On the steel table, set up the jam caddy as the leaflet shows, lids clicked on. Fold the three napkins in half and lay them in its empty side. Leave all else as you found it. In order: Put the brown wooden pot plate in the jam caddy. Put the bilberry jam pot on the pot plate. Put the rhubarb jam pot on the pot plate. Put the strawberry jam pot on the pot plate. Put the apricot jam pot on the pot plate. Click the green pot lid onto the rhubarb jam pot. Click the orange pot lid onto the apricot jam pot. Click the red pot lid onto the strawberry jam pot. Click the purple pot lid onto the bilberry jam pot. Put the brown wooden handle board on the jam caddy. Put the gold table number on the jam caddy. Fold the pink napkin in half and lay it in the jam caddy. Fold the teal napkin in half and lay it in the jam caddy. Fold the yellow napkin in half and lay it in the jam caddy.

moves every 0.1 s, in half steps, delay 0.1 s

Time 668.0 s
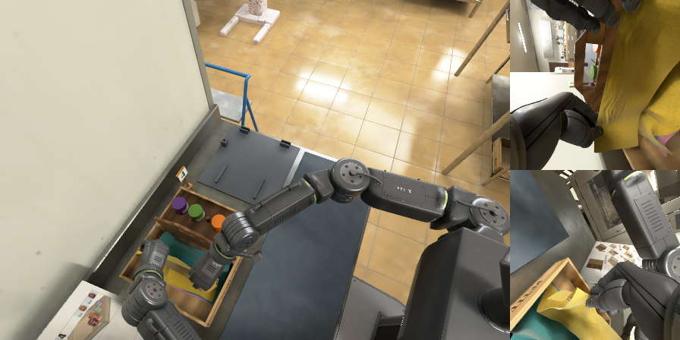C558 R459684279459591505452483414000t512535605i516545606m504544608r489538603l477540592e553647331 L421684295437573525462499407000t514463602i517452605m504452604r490457602l476455592e496656217

R499504487483500508500 L498500487491500504500
R499502487486500506500 L499500489493500504500
R501500490490500505500 L500498492
R502500492493500504500 L502498494495498503500
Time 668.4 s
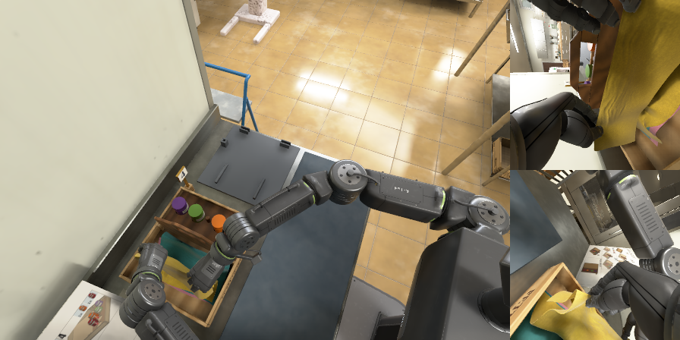C558 R458685277456590497453474416000t512535605i516545606m504544608r489538603l477540592e553651331 L420685293435573522462494408000t514463602i517452605m504452604r490457602l476455592e495655217

hold
hold
hold
hold
hold
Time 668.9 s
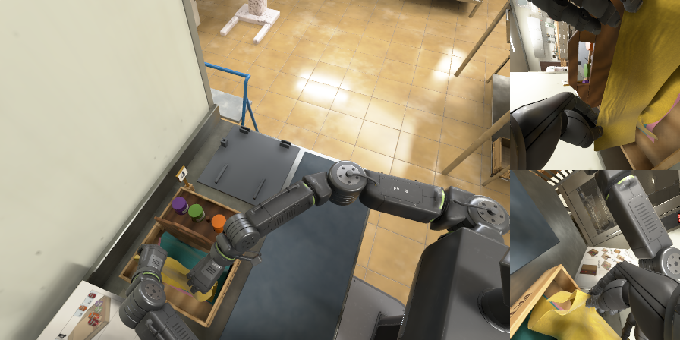C558 R458685276455589495453472416000t512535605i516545606m504544608r489538603l477540592e553651332 L420685292435573520463492408000t514463602i517452605m504452604r490457602l476455592e495655217

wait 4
R503500497498500499500 L502498501
R502500494 L501498498
R501502490496500501500 L499498496499500502500
R499502487493500502500 L500500494498500501500
R498502485493500502500 L498500491497500503500
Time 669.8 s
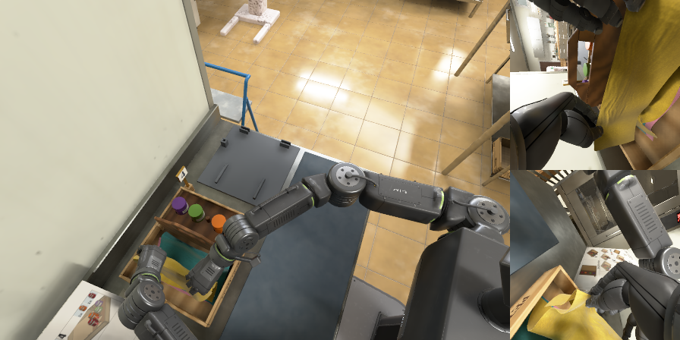C558 R457685274454589493454470417000t512535606i516545606m504544608r489538603l477540592e553653330 L419685291435573520463492408000t514463602i517452605m504452604r490457602l476455592e495655217

R497502482493500502500 L499500489495500503500
R495502482493500502500 L497500489
R495502480491500504500 L497500489495500503500
R497502482491500504500 L498500491
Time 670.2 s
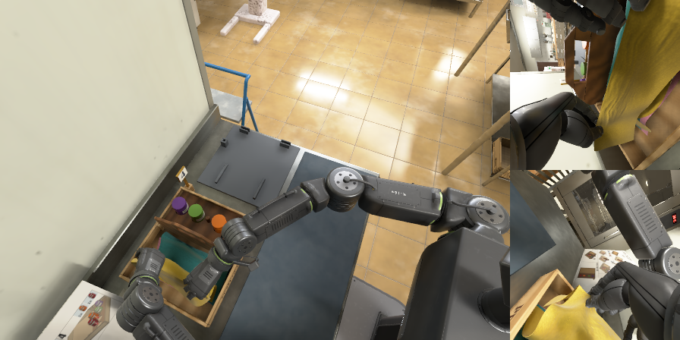C558 R455686271453588490454466418000t512535606i516545606m504544608r489538603l477540592e552655328 L418685289434573518463489408000t514463602i517452605m504452604r490457602l476455592e495655216

R498502487 L500500492
R501502490496500501500 L500500494498500501500
R502500492496500501500
R504500495 L502498499
